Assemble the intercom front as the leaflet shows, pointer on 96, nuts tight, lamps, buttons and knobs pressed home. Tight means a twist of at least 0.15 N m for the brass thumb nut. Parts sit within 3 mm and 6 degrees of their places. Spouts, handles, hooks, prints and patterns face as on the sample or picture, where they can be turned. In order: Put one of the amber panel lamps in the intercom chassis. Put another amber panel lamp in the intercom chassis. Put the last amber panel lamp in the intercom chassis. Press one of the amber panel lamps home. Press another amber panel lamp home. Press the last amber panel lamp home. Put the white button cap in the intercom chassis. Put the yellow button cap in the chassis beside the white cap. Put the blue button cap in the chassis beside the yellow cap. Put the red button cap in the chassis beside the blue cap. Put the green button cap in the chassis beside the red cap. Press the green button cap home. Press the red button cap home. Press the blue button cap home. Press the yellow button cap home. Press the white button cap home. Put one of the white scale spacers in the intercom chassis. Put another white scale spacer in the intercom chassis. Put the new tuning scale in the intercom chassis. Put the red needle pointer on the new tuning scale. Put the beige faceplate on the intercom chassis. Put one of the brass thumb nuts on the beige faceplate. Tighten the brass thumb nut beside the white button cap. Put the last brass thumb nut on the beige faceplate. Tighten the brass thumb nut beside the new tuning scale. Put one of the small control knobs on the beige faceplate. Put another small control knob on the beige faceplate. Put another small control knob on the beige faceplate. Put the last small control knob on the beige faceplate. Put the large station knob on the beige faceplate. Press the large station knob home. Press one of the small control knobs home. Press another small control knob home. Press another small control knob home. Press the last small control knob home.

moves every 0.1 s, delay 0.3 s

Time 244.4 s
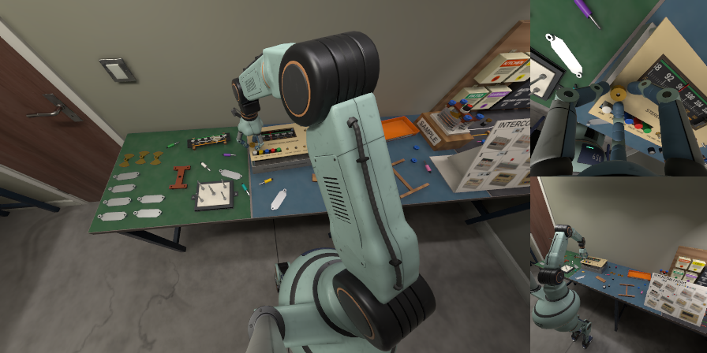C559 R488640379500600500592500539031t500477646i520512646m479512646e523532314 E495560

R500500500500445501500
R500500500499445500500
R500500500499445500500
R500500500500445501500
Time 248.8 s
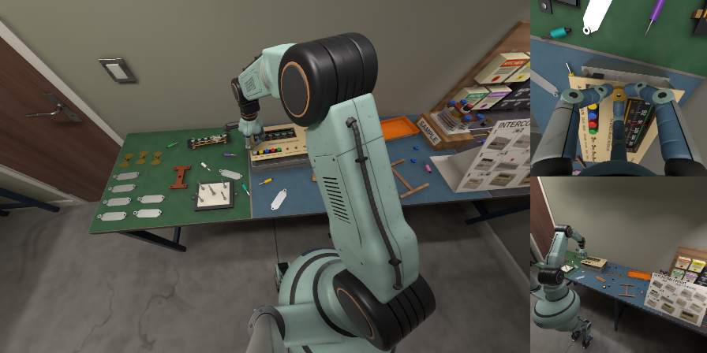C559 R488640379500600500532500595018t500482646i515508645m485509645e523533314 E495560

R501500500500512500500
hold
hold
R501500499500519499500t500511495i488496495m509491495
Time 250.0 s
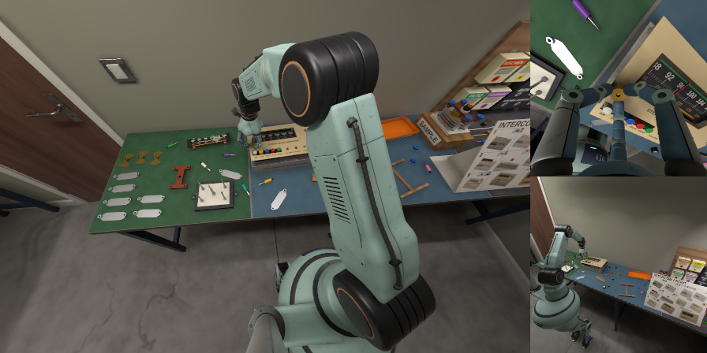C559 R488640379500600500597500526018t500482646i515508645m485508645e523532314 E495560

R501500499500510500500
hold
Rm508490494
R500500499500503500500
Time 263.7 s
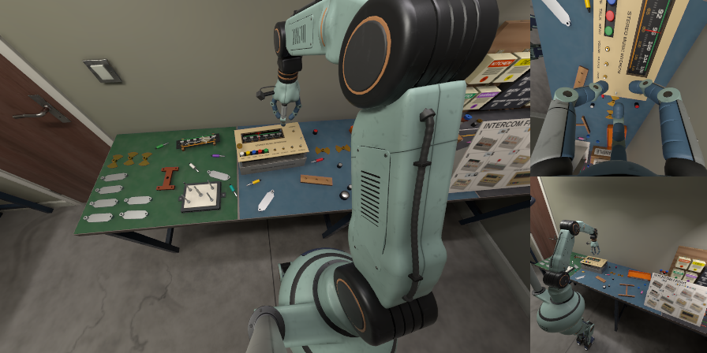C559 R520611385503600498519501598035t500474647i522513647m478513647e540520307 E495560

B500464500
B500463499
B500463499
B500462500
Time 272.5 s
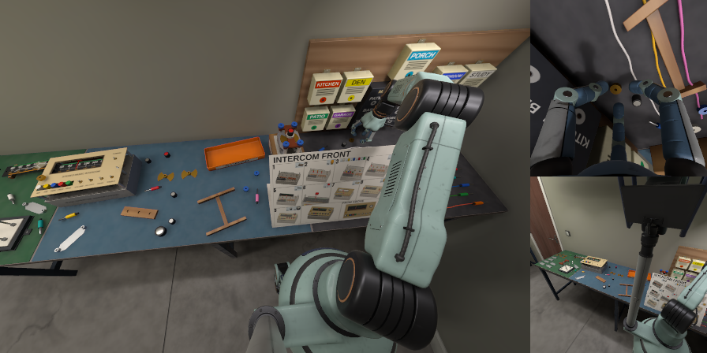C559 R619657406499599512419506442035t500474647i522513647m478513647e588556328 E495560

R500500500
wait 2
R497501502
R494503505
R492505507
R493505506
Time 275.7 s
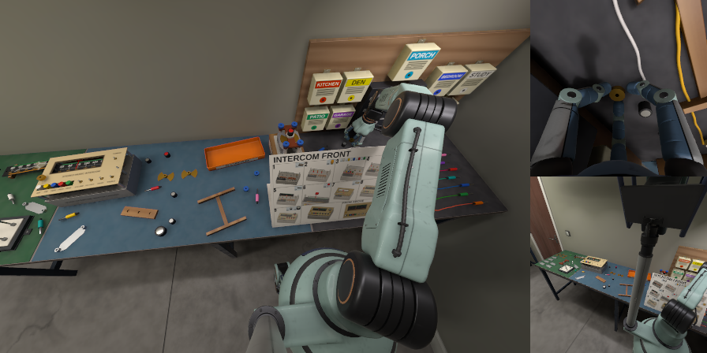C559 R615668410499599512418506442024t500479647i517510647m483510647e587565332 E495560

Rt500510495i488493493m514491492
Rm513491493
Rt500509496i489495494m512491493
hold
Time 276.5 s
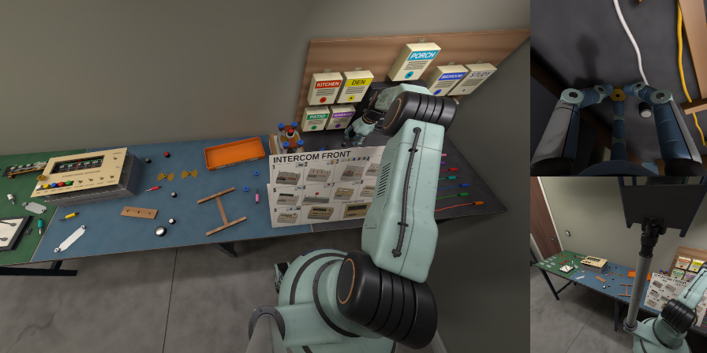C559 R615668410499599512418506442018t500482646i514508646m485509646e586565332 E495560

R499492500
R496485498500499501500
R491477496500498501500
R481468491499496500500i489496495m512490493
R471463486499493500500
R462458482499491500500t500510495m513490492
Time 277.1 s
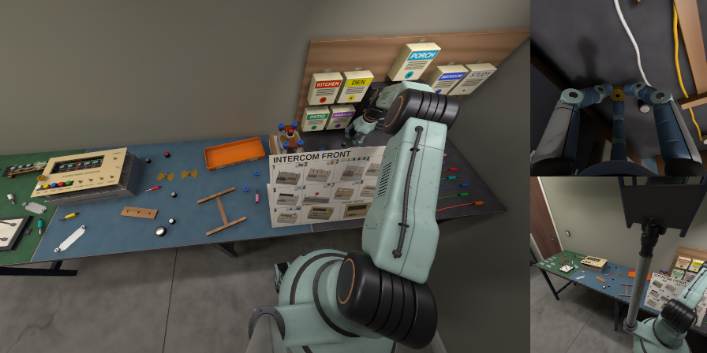C559 R615665410499599512419506442018t500482646i514508646m485509646e586562331 E495560

R456456479499490500500t500511495i487495494m515489491
R453455478499489500500t500513494i485493492m516488490
R452455477499489500500m517488489
R452454477499489500500
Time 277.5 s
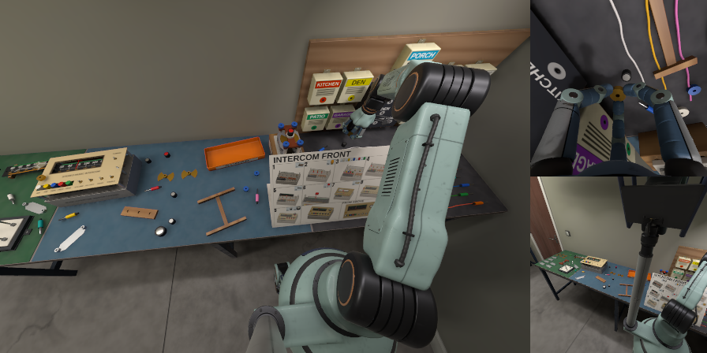C559 R603649404498599512425506434018t500482646i514508646m485508646e579545325 E495560

R451454477499488501500
R452455478498489501500
R452455478498489500500
R451458477499488500500
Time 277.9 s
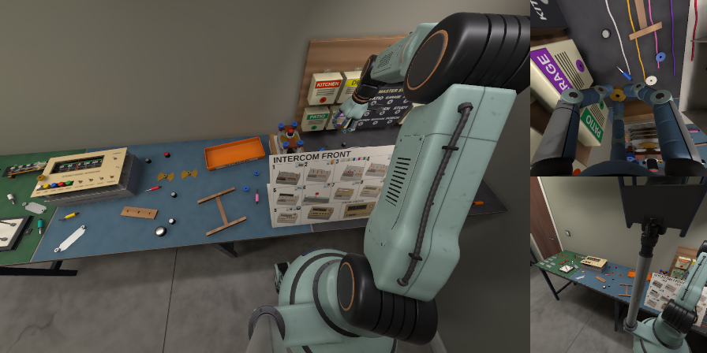C559 R582629394497599511436507423018t500482646i514508646m485508646e567525313 E495560

R449463477499488501500
R446471475499488501500
R444481474499487500500
R444495474499487500500
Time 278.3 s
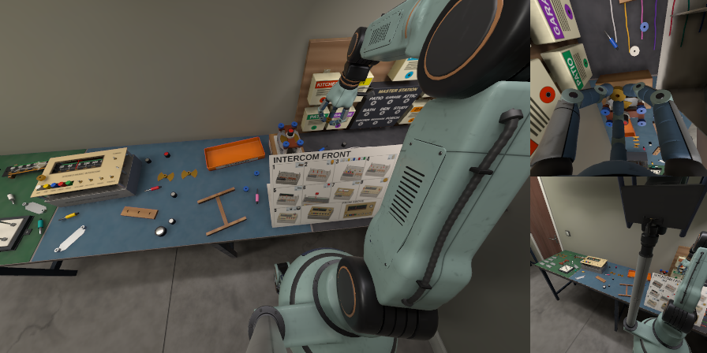C559 R560610384495599509451506413018t500482646i514508646m485508646e557513299 E495560

R444508474499487500500
R451524478499489500500
R459538482499491501500
R467551485499492501500
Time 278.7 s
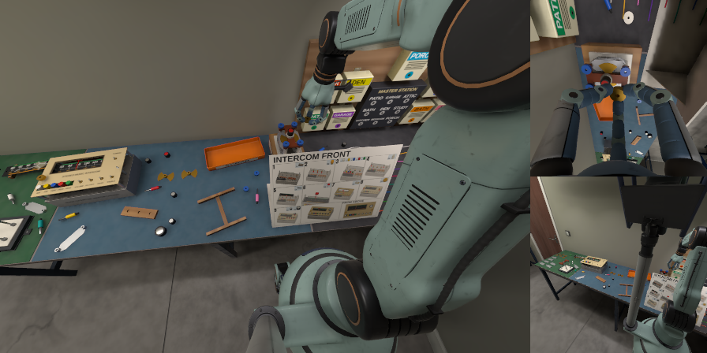C559 R536602373494600508468505405018t500482646i514508646m485508646e549507288 E495560

R473557487499494500500
R478555488500495500500
R481547490500496501500
R487533493500497501500
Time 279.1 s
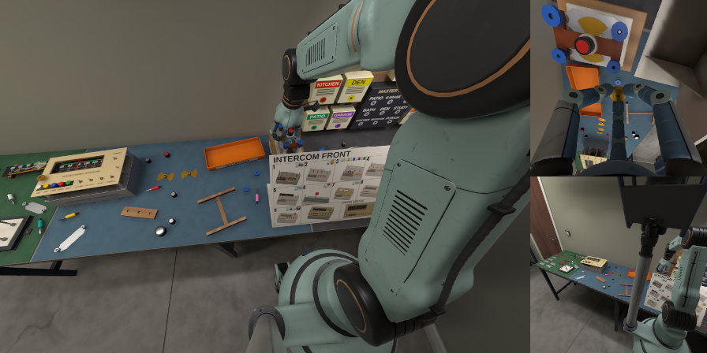C559 R517617364493600506483504402018t500482646i514508646m485508646e543509291 E495560

R492520496
R496509498501499500500t499511495i488495495m515489491
Rt499509496i492497497m512490493
Rt499509496i491497496m513490492
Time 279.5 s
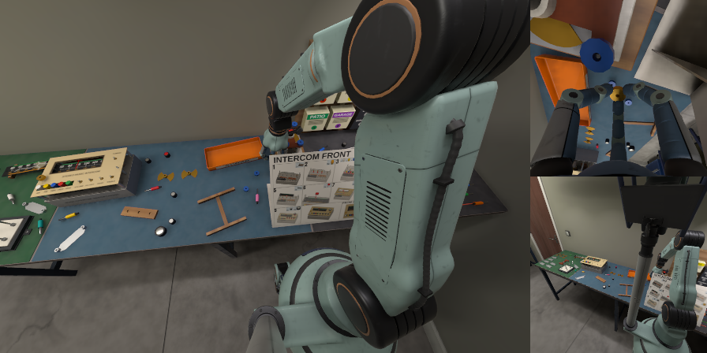C559 R509638360493600504489504401018t500482646i514508646m485508646e537515299 E495560

hold
hold
B500501500
B499504500
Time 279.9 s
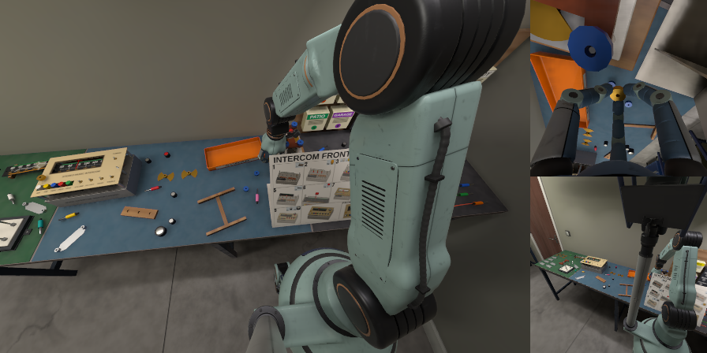C559 R508640359493600505490505401018t500482646i514508646m485508646e535516300 E495560

B498508500
B498512500
B498515501
B497518501
B496520500
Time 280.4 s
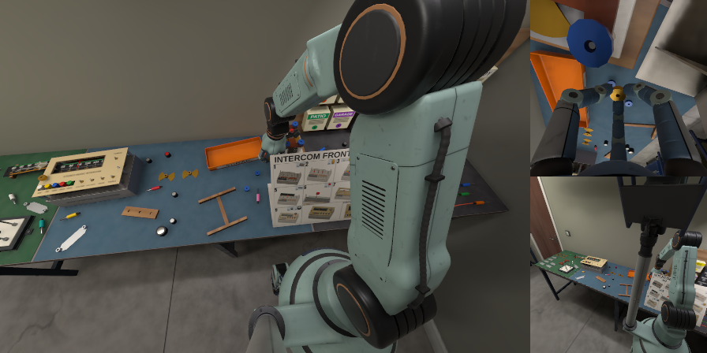C559 R508640359493600505490504401018t500482646i514508646m485508646e535516300 E495560

B495523500
B495526501
B495528501
B494531501
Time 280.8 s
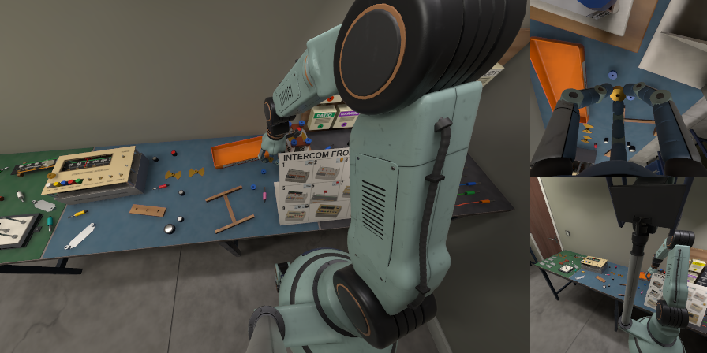C559 R508640359493600505490504401018t500482646i514508646m485508646e535516300 E495560

B494533501
B494534501
Rt499510496i492496496m514490492 B493535501
B493536501
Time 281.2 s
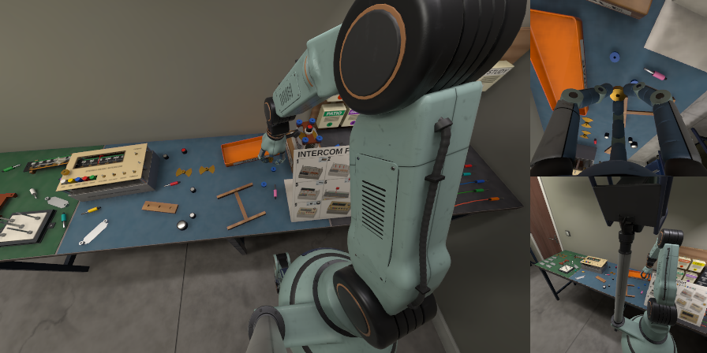C559 R508640359493600505490504401018t500482646i514508646m485508646e535516300 E495560

B493538501
B493539501
B493539501
B493538501
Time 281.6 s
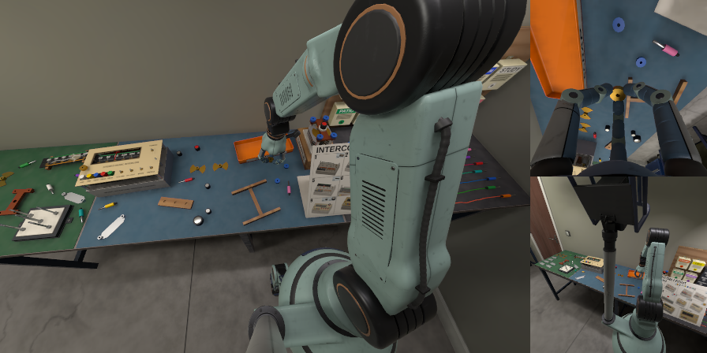C559 R508640359493600505490504401018t500482646i514508646m485508646e535516300 E495560

R501500500 B492538501
B492538501
B493538500
B494537500
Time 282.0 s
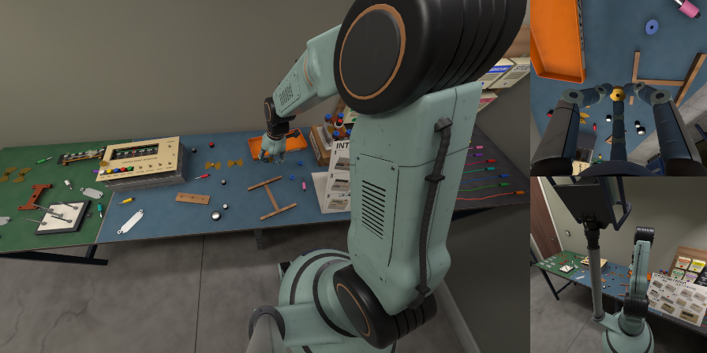C559 R508640359493600505490504401018t500482646i514508646m485508646e536516300 E495560

B494535501
B494533501
B494531501
B494529501
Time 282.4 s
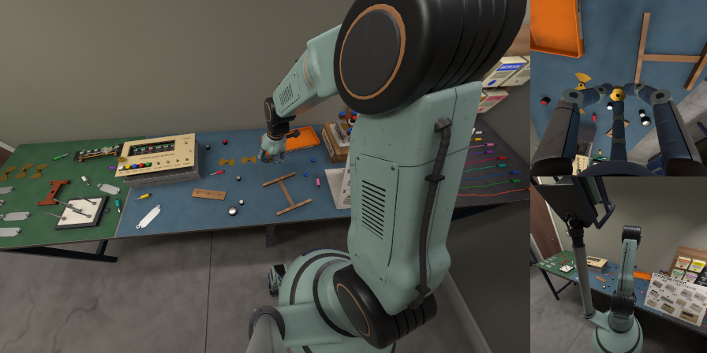C559 R508640360493600505490505401018t500482646i514508646m485508646e536516300 E495560

B495527501
B495524501
B496521500
B497519500
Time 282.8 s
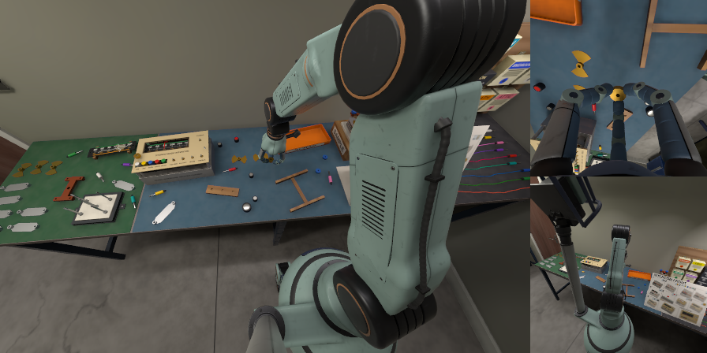C559 R508640359493600505490505401018t500482646i514508646m485508646e536516300 E495560

B497516500
B497513501
B498510501
Rt499510495i492498496m513489491 B499506500
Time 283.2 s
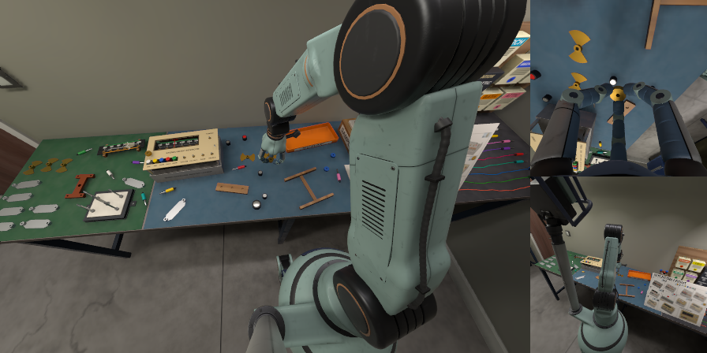C559 R508640360493600505490505401018t500482646i514508646m485508646e535516300 E495560

hold
B500504500
B500510500
B499518500
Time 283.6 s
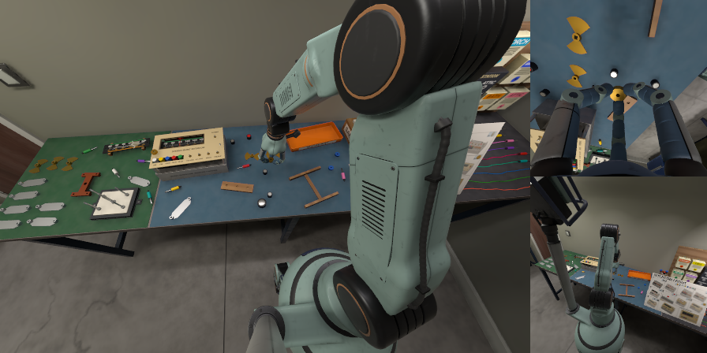C559 R508640360493600505490505401018t500482646i515508646m485508646e536516300 E495560

B499524500
B499527500
B499524500
B499517500
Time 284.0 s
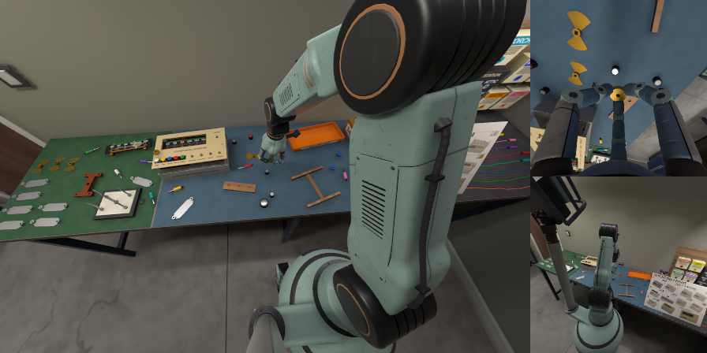C559 R508640359493600505490504401018t500482646i515509646m485508646e535516300 E495560

B500508500
hold
hold
hold
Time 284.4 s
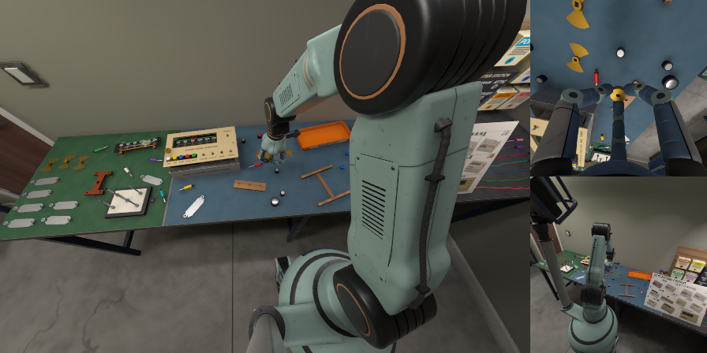C559 R508640359493600505490505401018t500482646i515509646m485508646e536516300 E495560

hold
hold
hold
hold
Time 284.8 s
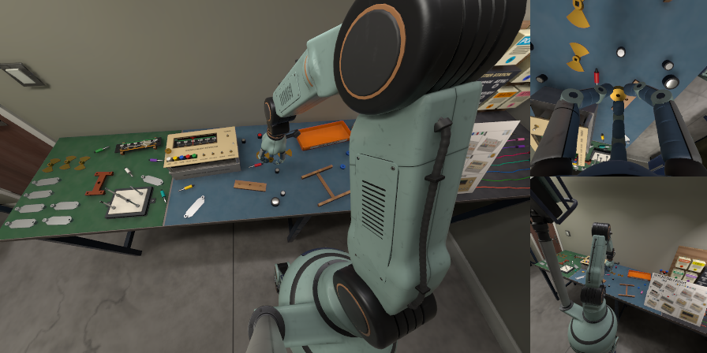C559 R508640359493600505490504401018t500482646i515509646m485508646e535516300 E495560

R495496503500499500500
R487491507500497500500
R477484514500495500500
R468477519500494500500
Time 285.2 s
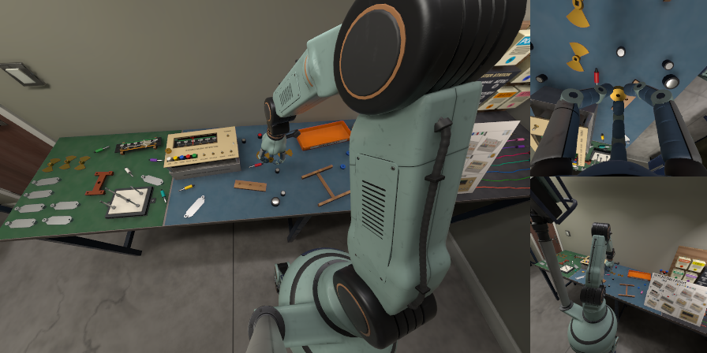C559 R508640359493600505490504401018t500482646i515509646m485508646e535516300 E495560

R458473525500492500500
R451473529500490500500
R450483529499490499500t499510495i490496496
R452495527500491500500t499512495i488495495m515488491
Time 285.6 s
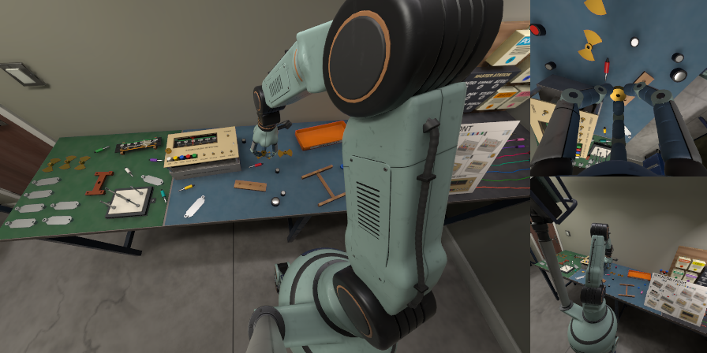C559 R499633365493600505496504400018t500482646i515509646m485508646e532517301 E495560

R460508523500492500500t499513494i487494494m516487490
R471514517500494500500t499514493i486494493m517486489
R483514510t499514493
R492510505501499501500t499514493m516487490
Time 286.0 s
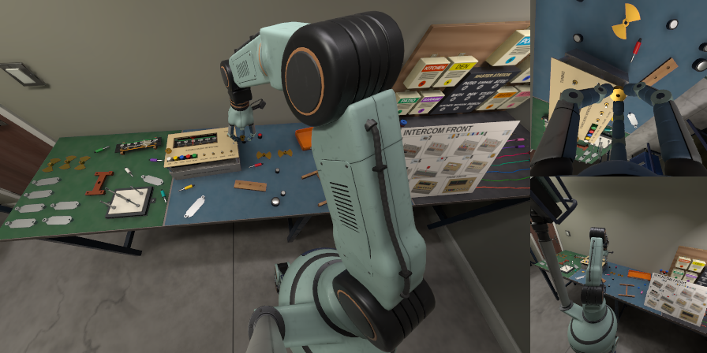C559 R477626377493600503511504401018t500482646i514508646m485508646e522527308 E495560

R497505502501499501500t499511495i489496495m514489492
Rt499509496i492497497m511490494
Rt499509495m513489492
Rt499509496m514489492
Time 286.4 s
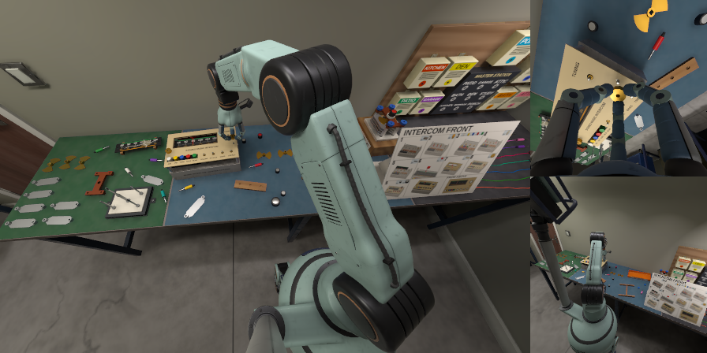C559 R468631382494600502517503401018t500483646i514508646m485508646e516536313 E495560

Rt499509496i492496496
hold
hold
R500504500
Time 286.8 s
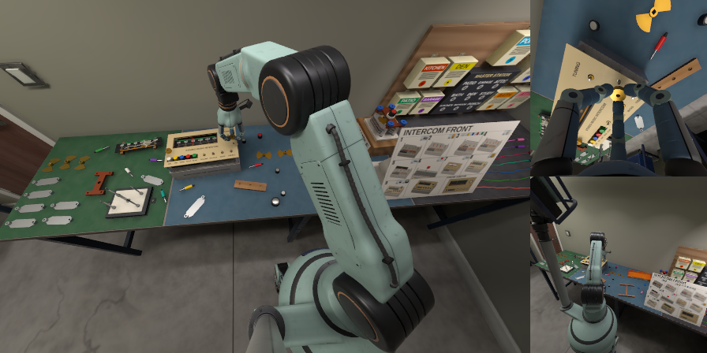C559 R468631382493600503517504402018t500482646i514509647m484508646e516536313 E495560

R500507500
R500511499
R500513499
R500512500
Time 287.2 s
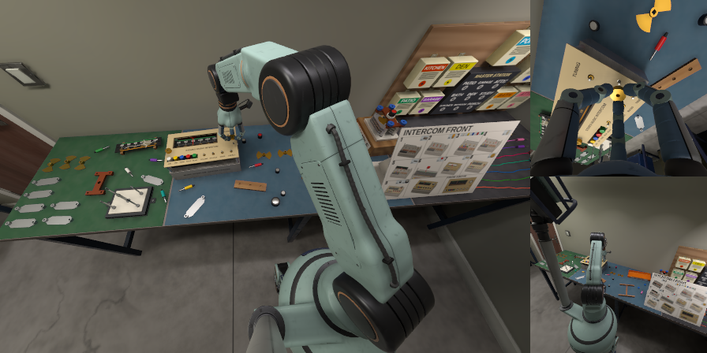C559 R468632383493600503517504402018t500482646i514508647m485508646e516536313 E495560

R500509500
R500506500
R500504500t499510495i491496495m514489491
R501502500t499509496i492497496m514489492
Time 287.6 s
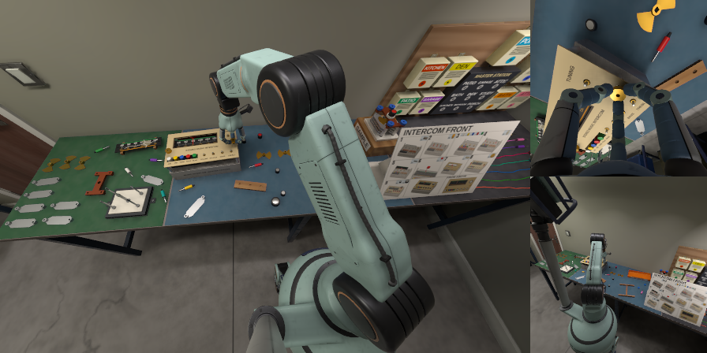C559 R468637382493600503517504402018t500482646i514508647m485508646e515538315 E495560

Rt499510496i491497496m515489491
Rt499510496
Rt499512495i490496495m516488490
R501501500500504500500t499513493i487494493
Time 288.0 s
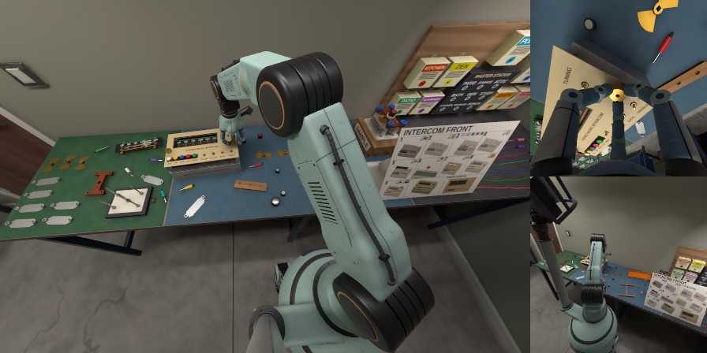C559 R468639382493600503517504402018t500482646i514508646m484508646e515539315 E495560

R500501500499524499500t499513494i488494494
R500500499499546498500t499512494i489495494
R500500499499556497500t499511495i489495495m516489491
R500501500498558498500
R500501500498558499500
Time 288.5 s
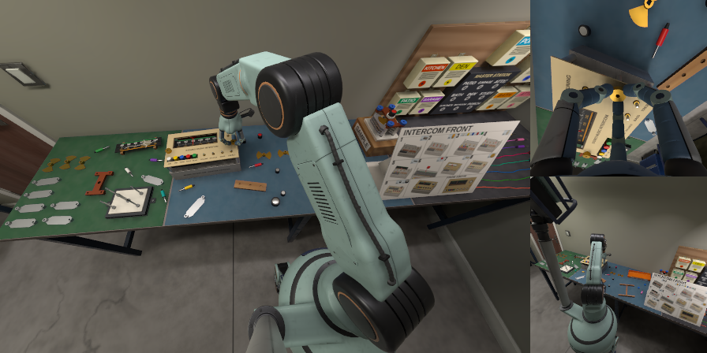C559 R468639382494600503492503400018t500483646i513508646m484508646e514539315 E495560

R501500500497558499500t499511495i490495495m515489491
R501501500497558499500
R501501500498558500500
R501501500499558500500t499510495i489495495
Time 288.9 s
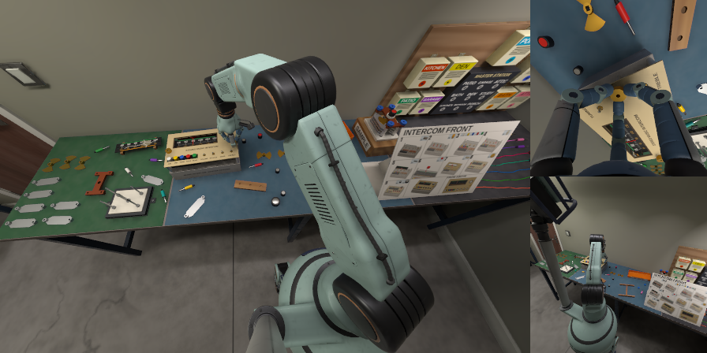C559 R468639382499600503418501442018t500483646i514508646m485509646e513540315 E495560

R501501500499557500500t499510495
R501501499500557499500t499510496
R500501499500559499500t499510496m514487491
R500501499500558500500
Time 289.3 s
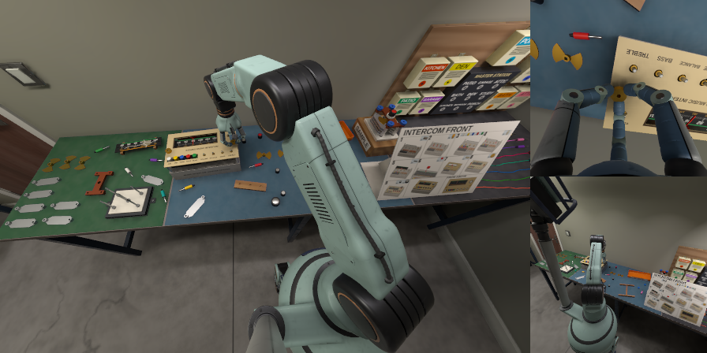C559 R468639382500600500403500526018t500484645i514509647m485510646e512542316 E495560

R501501500500557500500
R500501500500558500500t499508496i489496495m513487492
R500501500500559499500t499508496i489496495m512488492
R500501500500558499500t499508496i490497495
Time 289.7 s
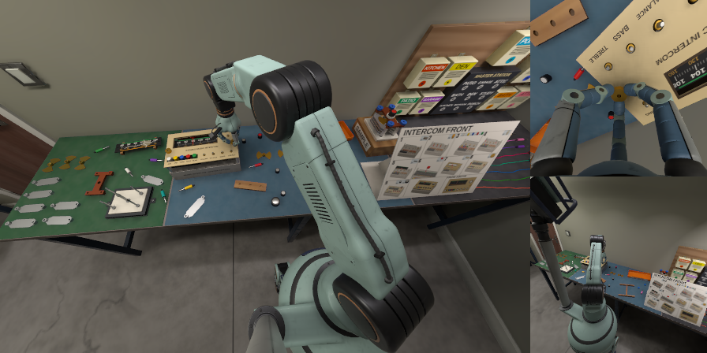C559 R467639382500600500458500591018t500484646i515509647m485510646e512542316 E495560

R501501500500558500500t499508496
R501501499500558500500t499509496i489496495m513488492
R500501500500558500500t499510495i488496494m515487490
R500501500500558499500t499510495m515486490
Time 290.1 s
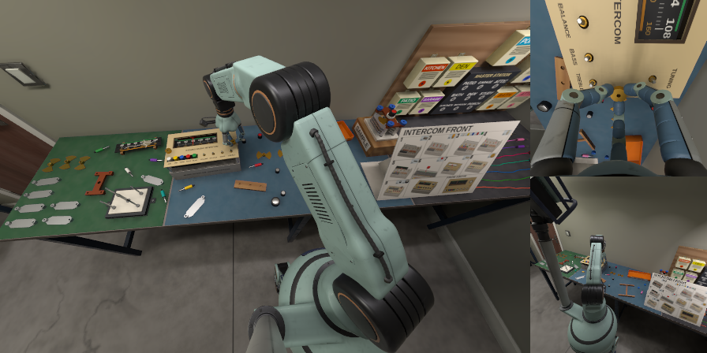C559 R467639382500600500544500590018t500483646i515509647m485509646e512543316 E495560

R501501500500558499500t499510495m513487491
R500501500501558499500t499510495
R500501500501558499500t499508497i491497496m510491494
R501501500500558500500t500503499i497499499m504497498
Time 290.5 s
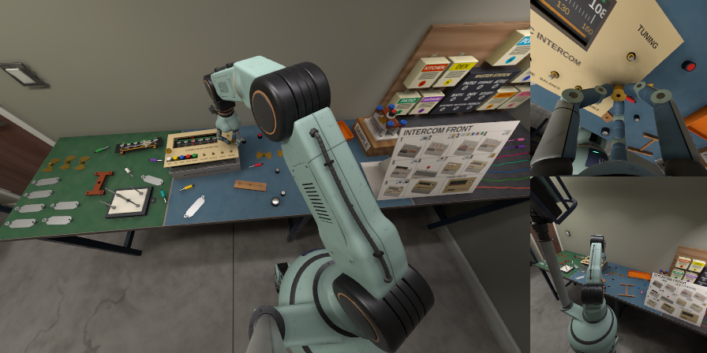C559 R467639382500600500597500523018t500483645i515508646m485509646e512543316 E495560

R501501500500554500500t500499500i501501500m500501500
R500501500500534499500t500497500i503502500m498502500
Rt500496500i503502500m497501500
hold
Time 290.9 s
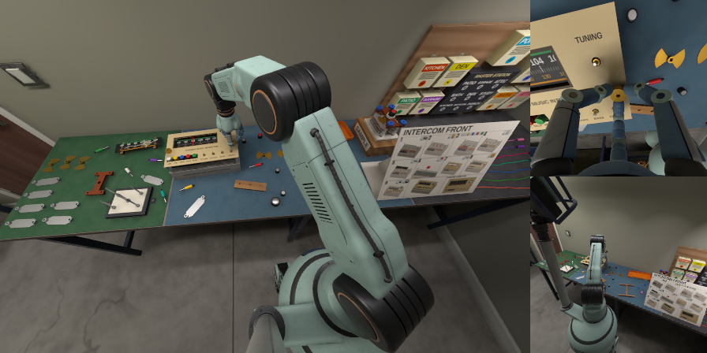C559 R468639383500600500580500441019t500482646i515508646m484509646e512543316 E495560

Rt500499500i503502500m498501500
R500500500500496500500t500499500m498501500
R500500500500477500500
R500500499500455501500
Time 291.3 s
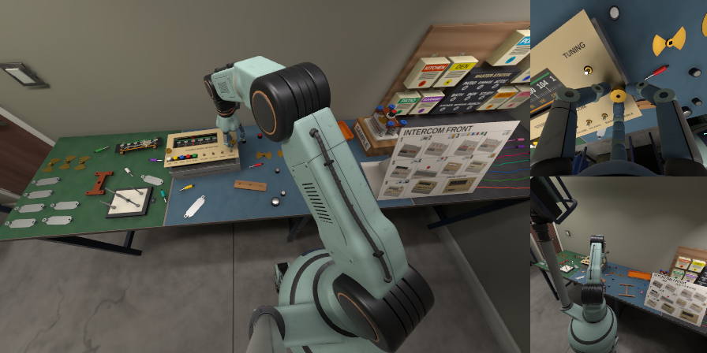C559 R468639383500600500567499426026t500478646i518510646m482511646e512543316 E495560

R500500499500446501500
R500500500500445501500m499500500
R500500500500444501500t500499500
R500499500500444500500
